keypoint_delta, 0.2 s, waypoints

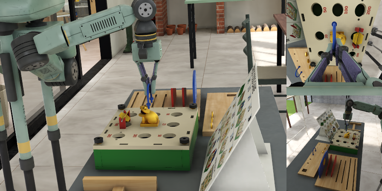R -9 410 1423, 1 100 0, -99 1 17, 5. Base. Camera 611, -2 29 96, 100 7 0

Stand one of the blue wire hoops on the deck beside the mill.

R414503457494500500503500498 B499500500
